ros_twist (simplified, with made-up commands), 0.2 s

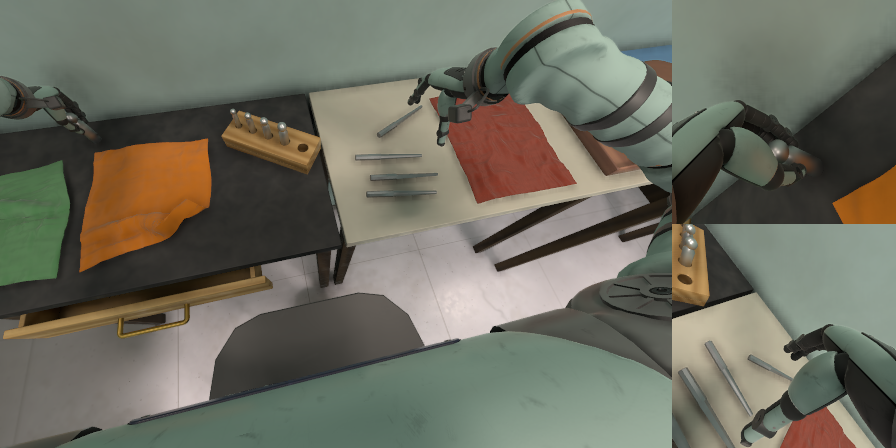R 451 -259 945, 0 0 -100, 99 17 0, 81, tips 13 -10 103, 18 89 104, 3 90 105. L 671 428 830, 0 -1 -100, -99 -14 0, 16, tips 13 -24 105, 20 -52 105, 5 -52 105. Base. Camera 149 -15 1296, 36 -12 -92, -21 -98 4

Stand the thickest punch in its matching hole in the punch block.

right_twist: {linear: {x: 0.000, y: 0.000, z: 0.000}, angular: {x: 0.00, y: 0.00, z: 0.00}}
right_gripper: {position: 0.081}
right_thumb: {thumb_x: 0.000, thumb_y: 0.000, thumb_z: 0.000}
right_index: {index_x: 0.000, index_y: 0.000, index_z: 0.000}
right_middle: {middle_x: 0.000, middle_y: 0.000, middle_z: 0.000}
left_twist: {linear: {x: 0.000, y: 0.000, z: 0.000}, angular: {x: 0.00, y: 0.00, z: 0.00}}
left_gripper: {position: 0.001}
left_thumb: {thumb_x: 0.000, thumb_y: 0.000, thumb_z: 0.000}
left_index: {index_x: -0.001, index_y: 0.006, index_z: -0.002}
left_middle: {middle_x: 0.001, middle_y: 0.005, middle_z: -0.002}
cmd_vel: {linear: {x: 0.000, y: 0.000}, angular: {z: 0.00}}
